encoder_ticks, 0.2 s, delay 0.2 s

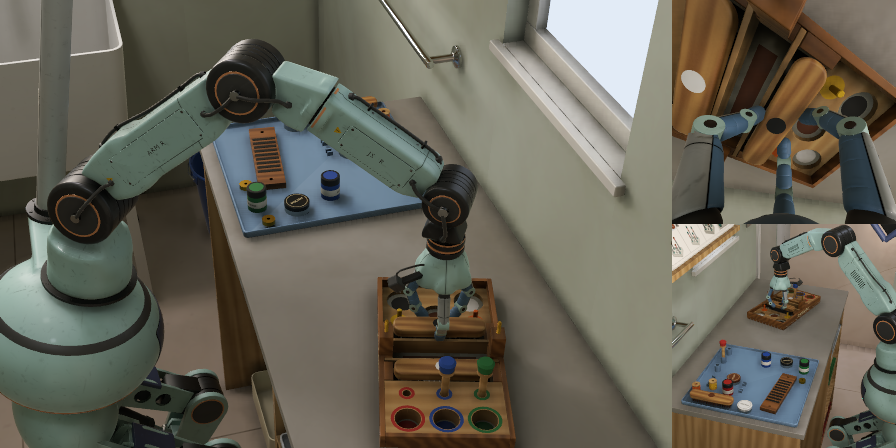R joints 33 32 79 6 60 -108, 468 -312 50, -1 -1 -100, 31 95 -1, 41, tips 0 -32 146, 23 14 145, -23 13 146. Torso joints 164. Base. Camera -55 -1416 1189, 24 75 -61, 95 -30 0
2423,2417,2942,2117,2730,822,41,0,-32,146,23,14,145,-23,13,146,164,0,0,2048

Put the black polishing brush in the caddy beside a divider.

2423,2417,2941,2118,2731,821,44,0,-34,146,25,15,145,-25,14,146,164,0,0,2048
